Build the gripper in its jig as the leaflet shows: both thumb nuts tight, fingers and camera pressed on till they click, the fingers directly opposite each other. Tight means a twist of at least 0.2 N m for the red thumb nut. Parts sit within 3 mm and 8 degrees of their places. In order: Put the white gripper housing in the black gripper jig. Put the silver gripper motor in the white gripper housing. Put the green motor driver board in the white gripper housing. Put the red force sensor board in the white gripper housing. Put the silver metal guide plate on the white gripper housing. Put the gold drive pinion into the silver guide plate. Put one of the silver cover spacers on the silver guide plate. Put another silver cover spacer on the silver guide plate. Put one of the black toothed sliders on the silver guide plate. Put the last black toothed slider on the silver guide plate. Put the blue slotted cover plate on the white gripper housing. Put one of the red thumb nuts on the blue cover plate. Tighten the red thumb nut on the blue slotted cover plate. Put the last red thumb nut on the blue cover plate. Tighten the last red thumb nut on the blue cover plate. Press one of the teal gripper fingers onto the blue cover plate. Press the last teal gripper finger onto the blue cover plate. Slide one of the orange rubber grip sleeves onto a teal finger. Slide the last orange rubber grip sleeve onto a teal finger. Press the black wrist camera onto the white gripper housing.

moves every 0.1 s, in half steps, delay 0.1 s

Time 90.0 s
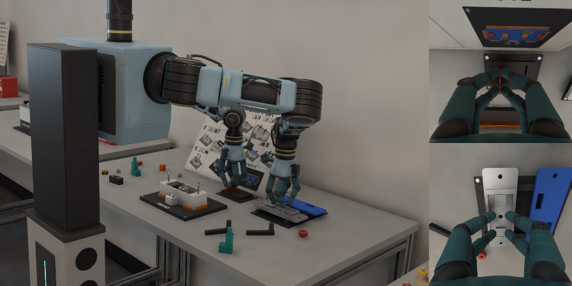C514 R557641623500600500573500568014t519485631i519515631m481515631r481485631e554555553 L521644670500600500568500427000t518507632i519492632m481491631r481507632e449561678

L498466500t500485491i500524485m500522487r500477486
L498446500t500480488i500531479m500530480r500471480
L492430493i500530480m500529481r500472481
L468424470498500502500m500528482r500473482
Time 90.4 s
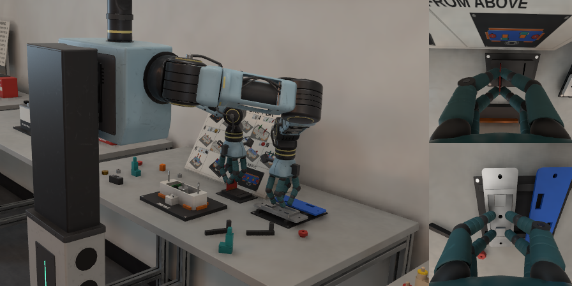C514 R557641623500600500573500568014t519485631i519515631m481515631r481485631e554555553 L521640671500600500568500427000t518505630i519493631m481493630r481505630e449559680

L440424441
L412436411t500482490
L392448394e453462535
L380458383
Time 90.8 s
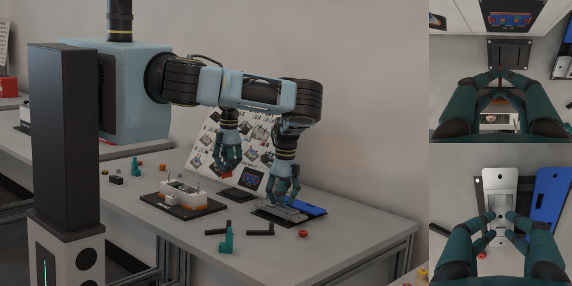C514 R557641623500600500573500568014t519485631i519515631m481515631r481485631e554555553 L515628664501600500568500427000t518505630i519493631m481493630r481505630e443553685

L379466381
L384484385
L395506396
L425534426
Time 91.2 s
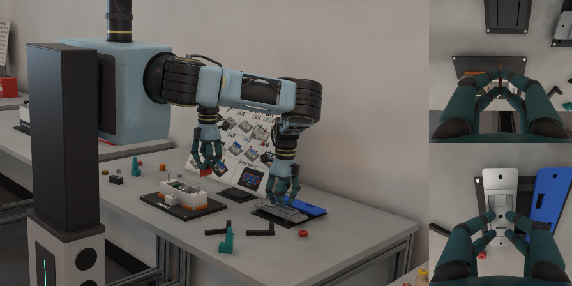C514 R557641623500600500573500568014t519485631i519515631m481515631r481485631e554555553 L495622643501600500568500427000t518505630i519493631m481493630r481505630e436549689

L455552457
L479548480
hold
L496514498500502500500
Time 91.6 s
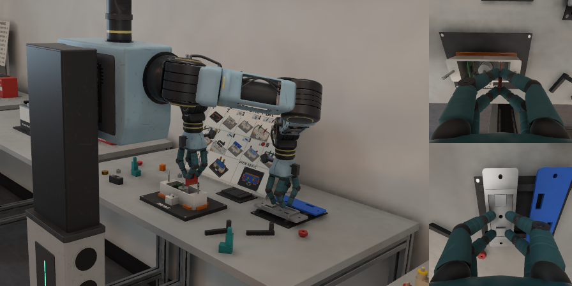C514 R557641623500600500573500568014t519485631i519515631m481515631r481485631e554555553 L488628636500600500569500427000t518505630i519493631m481493630r481505630e437553688

hold
hold
hold
hold
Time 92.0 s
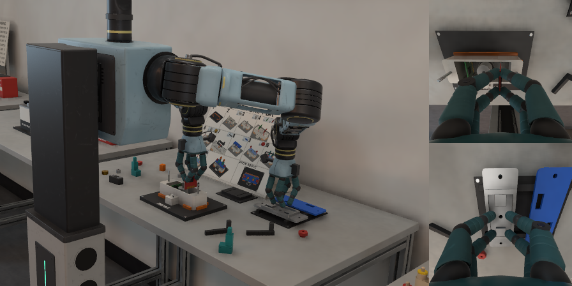C514 R557641623500600500573500568014t519485631i519515631m481515631r481485631e554555553 L488629636500600500568500427000t518505630i519493631m481493630r481505630e437553688

hold
hold
L498502498
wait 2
L498502498502498500500
L500506498504498502500
L500508496506498504500
L500512498
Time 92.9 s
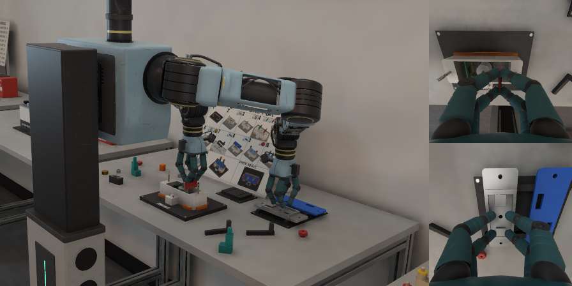C514 R557641623500600500573500568014t519485631i519515631m481515631r481485631e554555553 L488629636499600501568501427000t518505630i519493631m481493630r481505630e437553688

L498514498
L496516498
L496516498
L498516500
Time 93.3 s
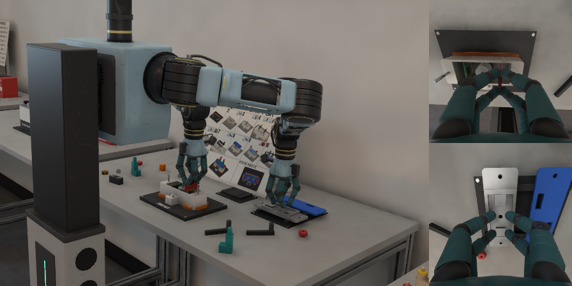C514 R557641623500600500573500568014t519485631i519515631m481515631r481485631e554555553 L488632635498600502569503427000t518505630i519493631m481493630r481505630e439554687

L498516500
L498514500
L498514500
L498514500
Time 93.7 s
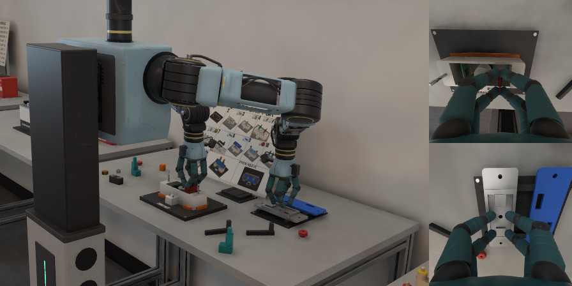C514 R557641623500600500573500568014t519485631i519515631m481515631r481485631e554555553 L489634635498600502569503427000t518505630i519493631m481493630r481505630e439555687

L498516500
L498516498
L498516498
L498516498
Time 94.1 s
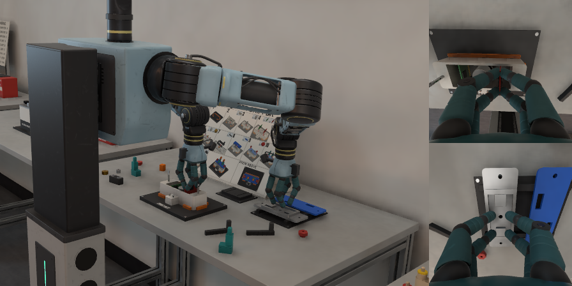C514 R557641623500600500573500568014t519485631i519515631m481515631r481485631e554555553 L489636635498600502569503427000t518505630i519493631m481493630r481505630e440556686

L498502500
hold
hold
hold
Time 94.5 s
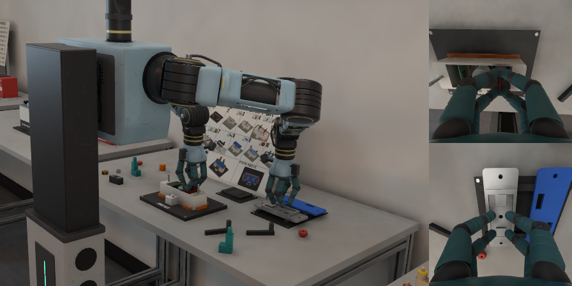C514 R557641623500600500573500568014t519485631i519515631m481515631r481485631e554555553 L489636636498600503569503427000t518505630i519494631m481493630r481505630e440556686

hold
hold
L496496500
L496492500
hold
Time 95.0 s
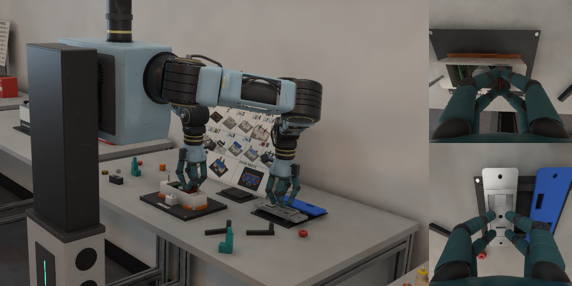C514 R557641623500600500573500568014t519485631i519515631m481515631r481485631e554555553 L488635636498600502569503427000t518505630i519494631m481493630r481505630e440556686

hold
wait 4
L498502500
L498506500
L498510500
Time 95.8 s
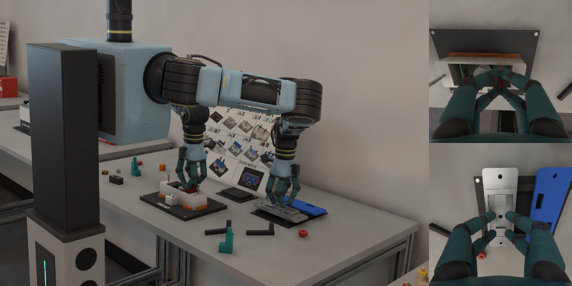C514 R557641623500600500573500568014t519485631i519515631m481515631r481485631e554555553 L488634636498600502569503427000t518505630i519494631m481493630r481505630e439556686

L498512500
L498514500
L498514500
L498516500
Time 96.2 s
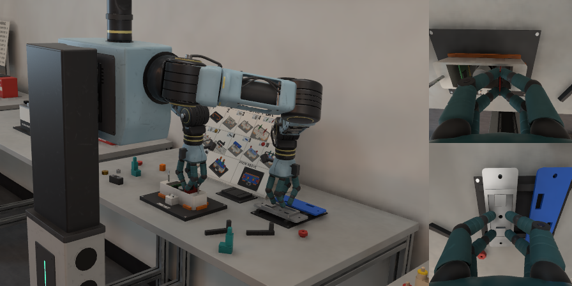C514 R557641623500600500573500568014t519485631i519515631m481515631r481485631e554555553 L488636636498600502569503427000t518505630i519494631m481493630r481505630e440557686

L498514500
L498514500t500483491i500530480m500528481r500474483
hold
L498506500500500498500
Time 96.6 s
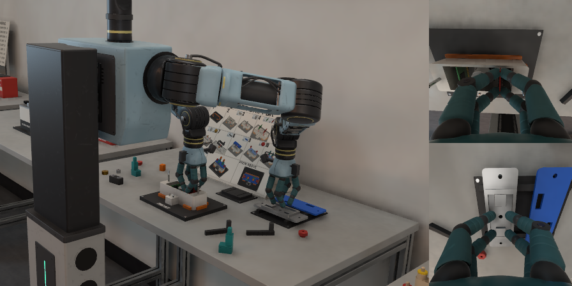C514 R557641623500600500573500568014t519485631i519515631m481515631r481485631e554555553 L488638636498600502569503427000t518505630i519494631m481493630r481505630e440558686

hold
hold
hold
R496504502t500493500i500506500m500506500r500494500
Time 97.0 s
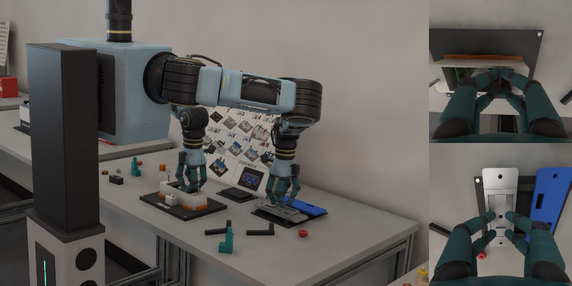C514 R557641623500600500573500568014t519485631i519515631m481515631r481485631e554555553 L488638636498600502569503427000t518505630i519494630m481493630r481505630e439558686

R496510504t500481500i500518500m500518500r500482500
R494522504t500471500i500529500m500530500r500471500
R496532504t500475500i500527500m500527500r500473500
R496538502i500518500r500482500
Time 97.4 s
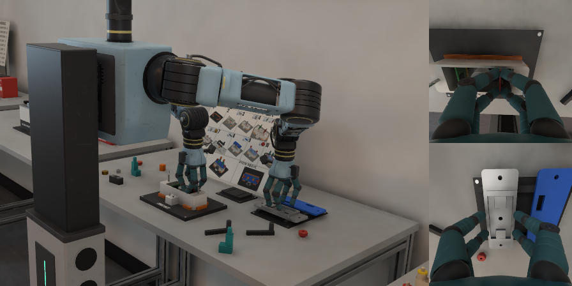C514 R556643623500600500573500568062t519459631i519538631m481539631r481462631e554556554 L488638636498600502569503427000t518505630i519494630m481493630r481505630e439558686

R496536502
R498524500m500503500
Rt500499500
hold
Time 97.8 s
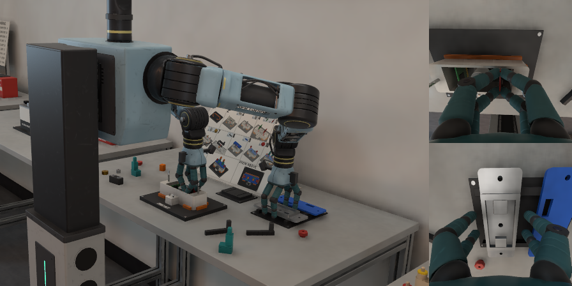C514 R556647623500600500573500568076t519454631i519546631m481547631r481454631e553558555 L488638636498600502569503427000t518505630i519494630m481493630r481505630e439558686

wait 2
R498502500t500512500i500488500m500488500r500511500 Lt500491496i500516492m500515492r500486493
L498502498t500499500i500499500m500499500r500499500
Rt500511500i500489500m500488500r500511500 L498500500t500502500i500498500m500498500r500502500
Rt500503500m500495500r500505500 L498496500t500504500i500496500m500496500r500504500
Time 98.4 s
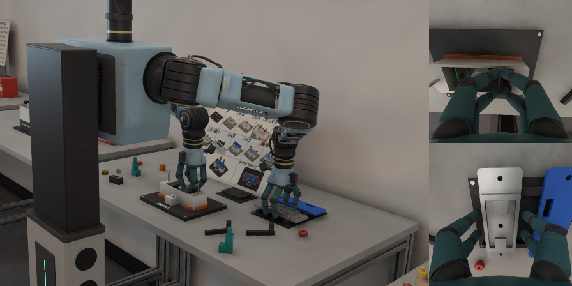C514 R556648623500600500573500568061t519462631i519540631m481540631r481460632e553558555 L488638636498600502569503427000t518506630i519493631m481492630r481506630e439558686

Rt500514497i500479496m500479496r500521496 L498480500t500507500i500495500m500494500r500508500
R498498498t500526493i500462488m500463488r500537488 L498462500t500508500i500494500m500493500r500509500
R498486498t500529491i500458484m500458484r500542484 L496436502500498500500m500497501
R498466500t500524493i500463487m500464487r500535488 L485422509498498502500t500502501i500498500r500503501
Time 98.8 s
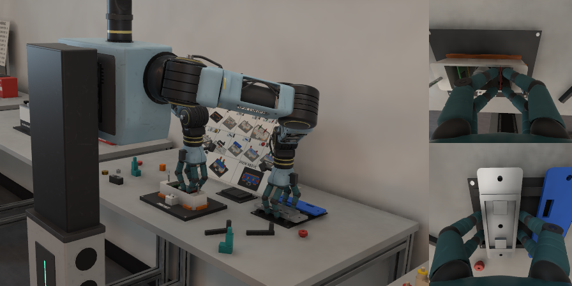C514 R556648623500600500573500568051t519467631i519534631m481534631r481466631e553558555 L489635636498600502569503427011t518514630i519487631m481485630r481513631e439555687

R492440503t500519496i500469491m500469491r500529492 L455430537498492502500
R479422506t500516497i500473493m500474493r500524494 L419450568496486504500
R442418522t500514497i500477494m500477494r500521495 L391474596494480506500
R403426537t500512498i500479495m500479495r500519496 L375490609491478507500
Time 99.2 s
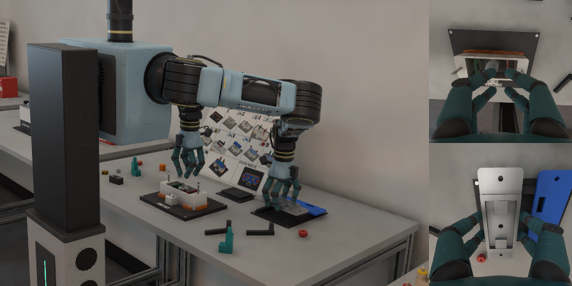C514 R555639624500600501573500568051t519467630i519535631m481535631r481466631e554554553 L482624642498600501572502431013t518515631i519485631m481486631r481515632e425550693

R370440550i500480496m500480496r500518496 L369500613491476507500
R355450555t500511498r500517496 L367506612491476507500
R351456555m500481496 L367514612491476507500
R351458555e472484584 L367520610491476507500
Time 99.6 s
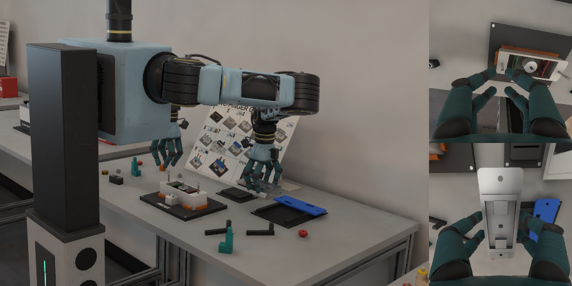C514 R536629631500600500573500568052t519466630i519535631m481535631r481466631e552551562 L462623659495600495580501440013t518514631i519485631m481486631r481515632e395548694

R351456557i500481496e463486591 L369528611491478507500
R349458555e455482597 L370534609492478505500
R349458555e447486596 L370542609494478506500
R351462555 L372548609494476506500
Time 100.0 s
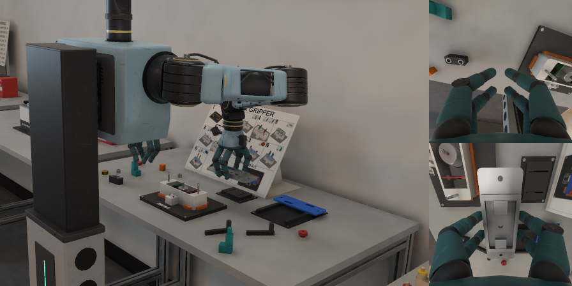C514 R516623639500600500573500568052t519466630i519535631m481535631r481466631e548549572 L445627674494599490586500449013t518514631i519485631m481486631r481515632e376548688

R362478552 L372552607494476506500
R378502543 L374556607494478506500
R416530528 L376558603494478504500
R453548515 L382556599494480504500e478502478
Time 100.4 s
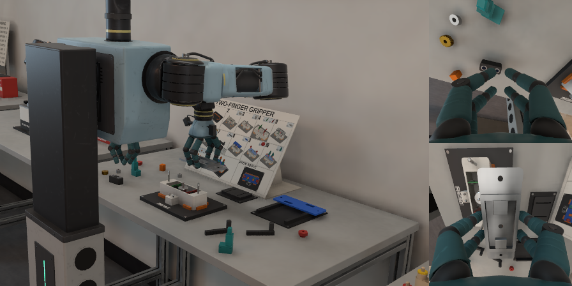C514 R494619647500600499573500568052t519466630i519535631m481535631r481466631e538549587 L425634690493599484592500460013t518514631i519485631m481486631r481515632e363547679

R482544503 L399548585496482504500e489504489
R496528498 L421538566496486502500e496506496
L449524540
L472512520
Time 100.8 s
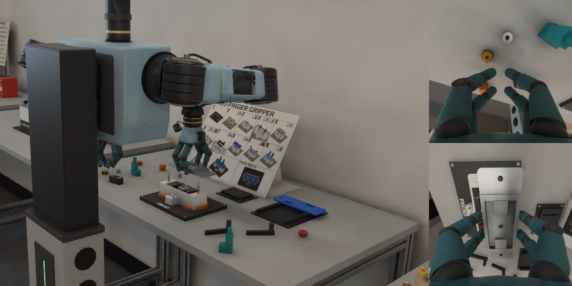C514 R488626649500600500573500568052t519466630i519535631m481535631r481466631e533552590 L408642704494598480595499469013t518514631i519485631m481486631r481515632e360547676

hold
hold
hold
hold
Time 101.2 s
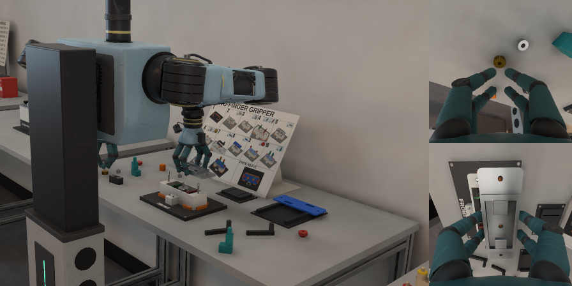C514 R488626649500600500573500568052t519466630i519535631m481535631r481466631e533553590 L405643707494598479596499471013t518514631i519485631m481486631r481515632e360548676

hold
hold
R502500496
L500500494
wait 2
R500500496
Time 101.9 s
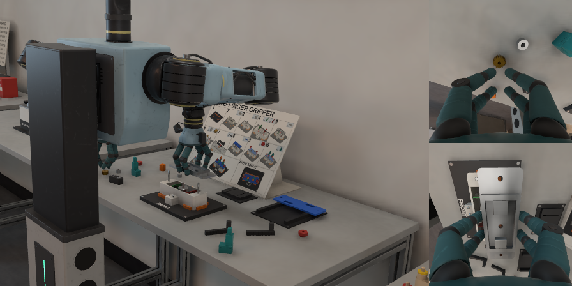C514 R488626649500600500573500568052t519466630i519535631m481535631r481466631e534553590 L405643706494598479596499471013t518514631i519485631m481486631r481515632e360548676

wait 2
R481502481
R464504467
R457508461500498498500
R463508465
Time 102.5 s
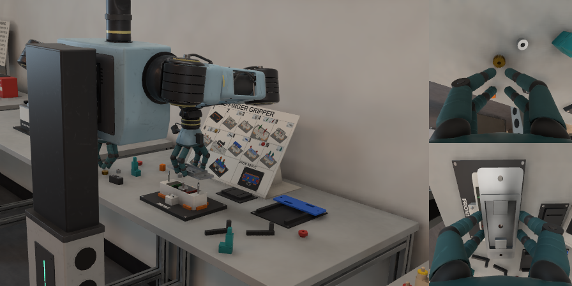C514 R485627646500600500573500568052t519466630i519535631m481535631r481466631e534553590 L405643706494598479596499471013t518514631i519485631m481486631r481515632e360548676

R476508476
L500502498
hold
R500500496500500502500
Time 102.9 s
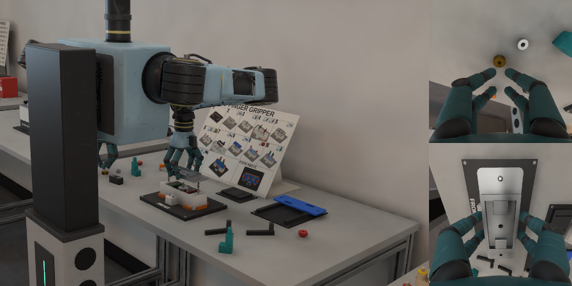C514 R482628643501600500573499569052t519466630i519535631m481535631r481466631e533553590 L405643707494598479596499471013t518514631i519485631m481486631r481515632e360548676

R500500496
hold
hold
hold
hold
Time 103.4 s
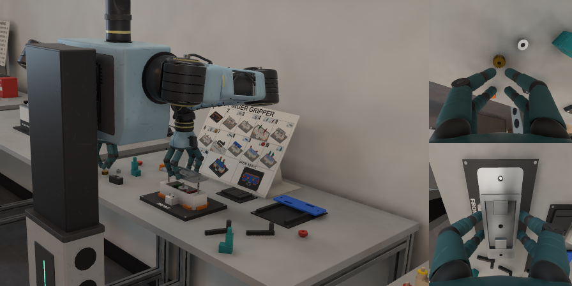C514 R482628643500600500573500569052t519466630i519535631m481535631r481466631e534553590 L405643707494598479596499471013t518514631i519485631m481486631r481515632e360548676

R500506498
R500510498
R498514498
R498514498
R500514498
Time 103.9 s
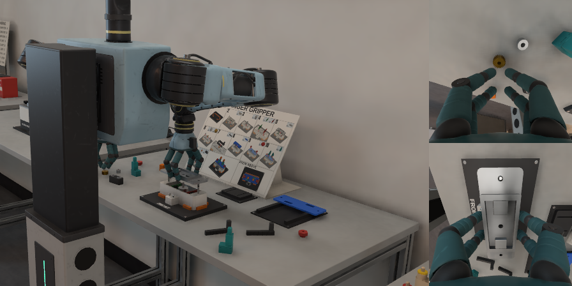C514 R482629643500600500573500569052t519466630i519535631m481535631r481466631e533554590 L405643707494598479596499471013t518514631i519485631m481486631r481515632e360548676

R500516496
R500516496
R498516496
R498516496
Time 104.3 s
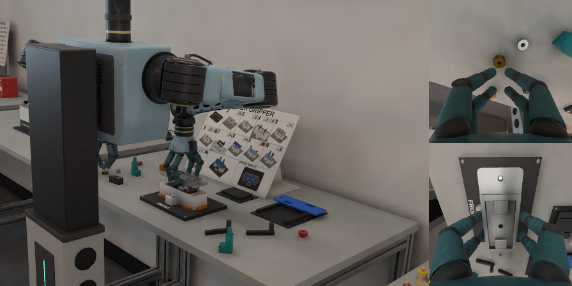C514 R482631643500600500573500569052t519466630i519535631m481535631r481466631e533555590 L405643707494598479596499471013t518514631i519485631m481486631r481515632e360548676

R500516498
R500516498
R500516498
R500516498500500498500
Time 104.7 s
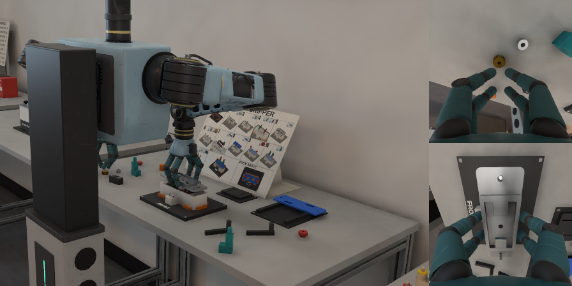C514 R482634643500600500573500569052t519466630i519535631m481535631r481466631e533556590 L405643706494598479596499471013t518514631i519485631m481486631r481515632e360548676

R500518498
R500516498
R498516496
R498516496t500512499i500480496m500480496r500518497
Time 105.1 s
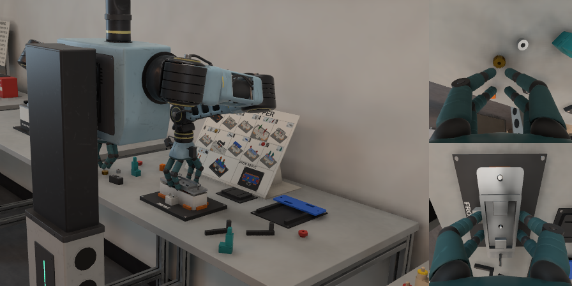C514 R482636643501600500573500569052t519466630i519535631m481535631r481466631e532557591 L405643707494598479596499471013t518514631i519485631m481486631r481515632e360548676

R498514496
R500510498
hold
hold
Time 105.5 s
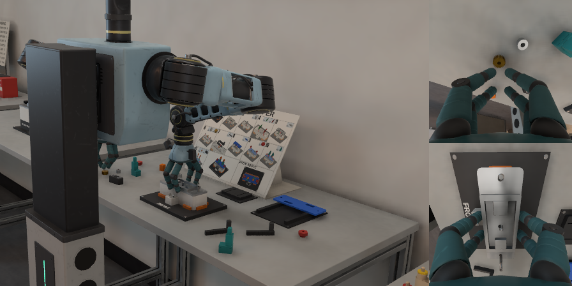C514 R481638643501600500573500569052t519466631i519535631m481534631r481466631e531558591 L405643706494598479596499471013t518514631i519485631m481486631r481515632e360548676

R500500498
hold
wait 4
Lt500501500m500499500
L500504502t500512500i500488500m500487500r500512500
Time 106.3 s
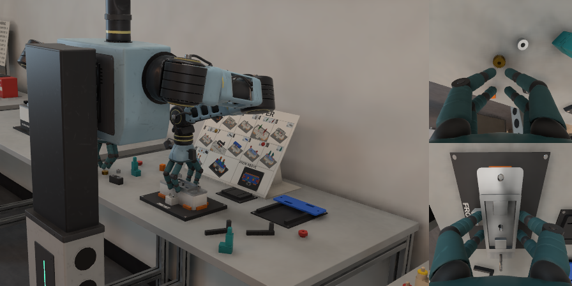C514 R482638643501600500573500569052t519466631i519534631m481534631r481466631e531558591 L405643707494598479596499471013t518514631i519485631m481486631r481515632e360548676

L498508506502500500500t500514500i500486500m500486500r500514500
L498520506
L498530504
L500534502
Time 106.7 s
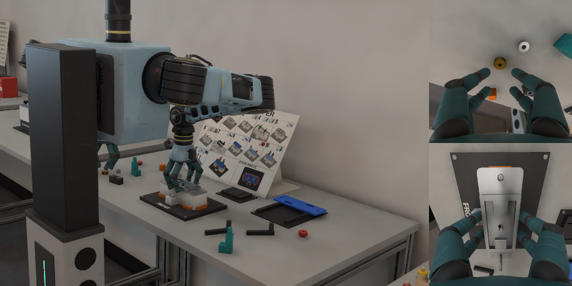C514 R482638643501600500573500569052t519466631i519534631m481534631r481466631e531558591 L405645707494598480596500471038t518528632i519473631m481473631r481527632e361548677

L500530500
L500522498
hold
hold
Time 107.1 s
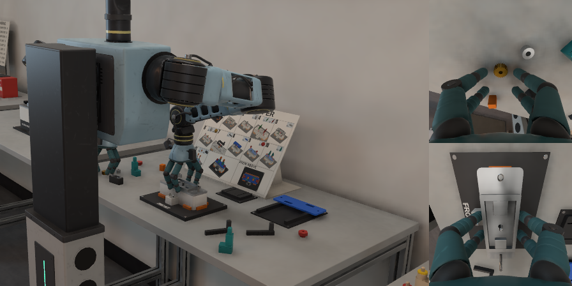C514 R482638643501600500573500569052t519466631i519534631m481534631r481466631e531558591 L405649708494598480596500471041t518528631i519471631m481472631r481529632e363548679

hold
hold
Rt500506500i500490499m500490499r500509499 L498504498500500502500t500488500i500512500m500512500r500487500
R500500498t500499500i500501500m500501500r500501500
R500498498t500498500i500502500m500502500r500498500 L498506498t500487500i500512500m500512500r500487500
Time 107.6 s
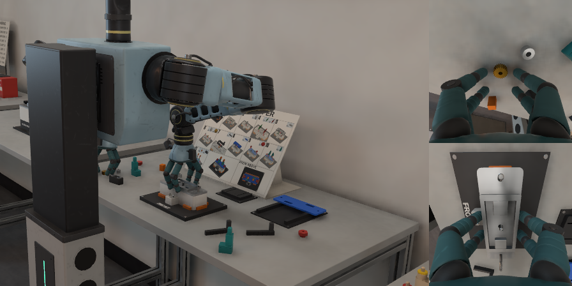C514 R482638643501600500573500569052t519466631i519535631m481534631r481466631e531558591 L405649708494598480596500471039t518527632i519472631m481473631r481527632e363548679

R500494498t500496500i500504500m500504500r500496500 Lt500493499i500505500m500506500r500493499
R500480498t500492500i500508500m500508500r500492500 Lt500498499m500502499r500497499
R500460498500502500500r500492500 L496504498t500492497i500510497m500510496r500490496
R506436496500508500500i500505500m500505500r500495500 L496490496t500487495i500517493m500517492r500482492
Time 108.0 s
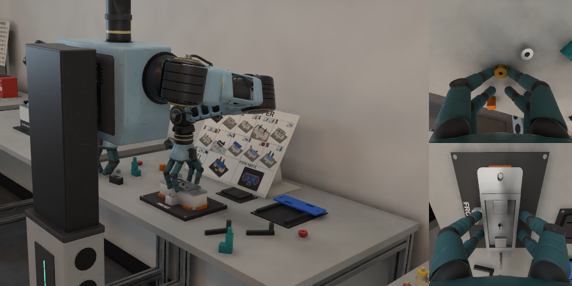C514 R482637643501600500573500569061t519461631i519539631m481539631r481462631e532558591 L405649708494598480596500471019t518518631i519483631m481484631r481515631e363549679

R516422495500520500500t500499500 L500470494t500484494i500522490m500521490r500478490
R545436491500546500500 L513440485t500488495i500519492m500512494r500487494
R573464487500574500500 L530422468t500493498i500511496m500502500r500498499
R593492485500596500500 L559426440i500512495m500503499r500497499
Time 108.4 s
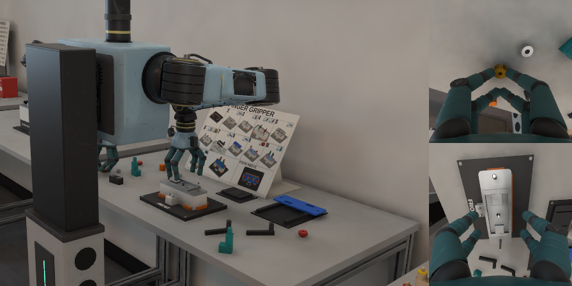C514 R485626643501600500581499558070t519457631i519543631m481543631r481457631e537552587 L406644707494598480596500471015t518515630i519484631m481493627r481505627e360547676

R604508484500608500500 L587442416t500492497i500514494m500505498r500495498
R605516486500610500500 L606458400t500491497i500515494m500507497r500494497
R605518486500612500500 L615466390t500490497i500516494r500493497
R605518486500610500500 L617470386
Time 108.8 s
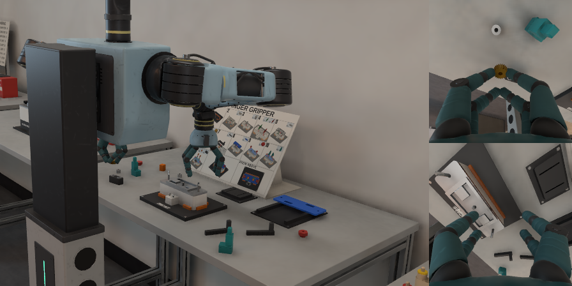C514 R501626641500600500600500505070t519457631i519543631m481543631r481457631e543553579 L419635695493598481596501471015t518515631i519484631m481493628r481505628e361547678

R606516484500612500500 L619470383i500515494r500494497
R604516480500610500500 L619472383t500491497i500514495m500505498r500495498
R600516475500612498500 L619472381t500492497i500512495m500504498r500496498e600504560
R592518471500612498500 L619472383t500493498i500511496m500503499r500497499
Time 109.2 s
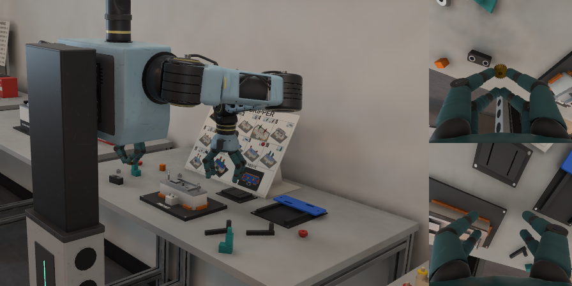C514 R517628639499600500585501448070t519457631i519543631m481543631r481457631e548554571 L437631679493598481596501471015t518515631i519484631m481493628r481505628e372549686

R583518464500612498500 L617472384t500494498m500502499r500498499
R574518455500610500500 L617472384i500510496
R564516447500610500500 L617472382m500501500r500499500
R555516438500610500500 L619470381i500509497
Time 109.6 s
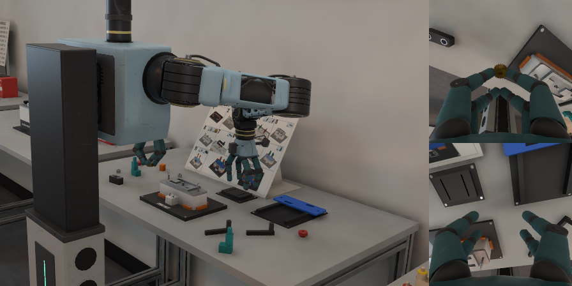C514 R530631634500600500541500409070t519457631i519543631m481543631r481457631e551555562 L456626662493598481596501471015t518516631i519484631m481493628r481506628e393549694

R545516429500612498500e517500433 L617474382t500495498e668502505
R536518422500612498500e515498429 L609492390r500499499
R528518416500612500500 L595512405i500509497m500501499
R525518414500612500500 L563538433
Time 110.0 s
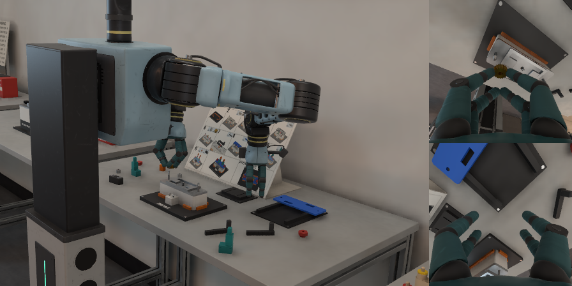C514 R538633624500600501482501402070t519457631i519543631m481543631r481457631e554556551 L474623645493598481596501471016t518516631i519484631m481492628r481506629e418550694

R523518413498610502500 L535552461t500494498i500510496m500502499r500498499
R521516413498612500500 L513546483t500493498i500512496m500503499r500496499
R521516413498610500500 Lt500492497i500513495m500505498r500495498
R521516413498610500500
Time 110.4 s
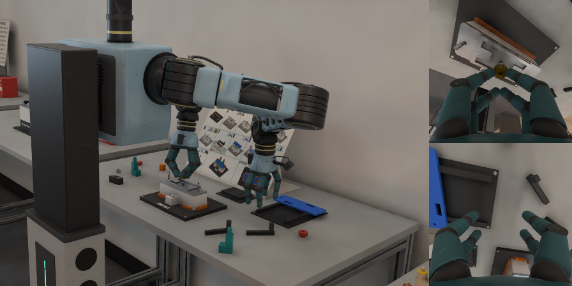C514 R542636611500600501430501429070t519457631i519543631m481543631r481457631e555557537 L481629638493598480596501471015t518516631i519484631m481493628r481506628e425554692

R520516415500606500500 L498506500t500495498i500508497m500501500r500500499
R518516427500590500500 Lt500497499i500505498m500497501r500503501
R512512443500572500500e491492453
R507508464498544502500e496490474 Li500506498
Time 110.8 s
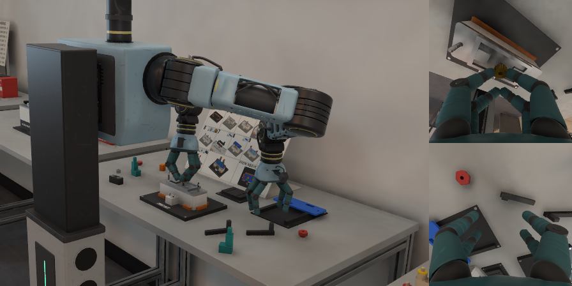C514 R546638598501600501403501475070t519457631i519543631m481543631r481457631e553557526 L481630638493598480596501471016t518516631i519484631m481492629r481507628e425554692

R503504482498524500500e499492490 Li500507498m500500501r500499500
Lt500496499i500508498m500501500
hold
R498500500500500500500
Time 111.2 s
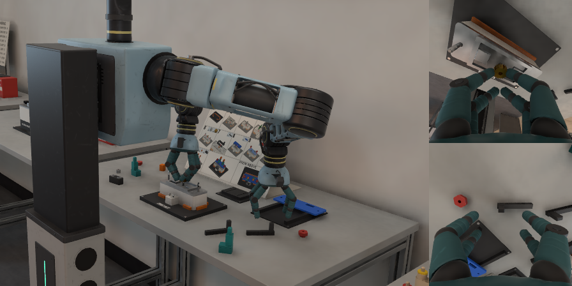C514 R547639595500600500401500490070t519457631i519543631m481543631r481457631e553556524 L481630638493598480596500471016t518516631i519484631m481491629r481508629e425554692

hold
Li500506498m500499500r500501500
hold
Lt500496499r500502500
R496502502 L498502502i500505498
Li500506498
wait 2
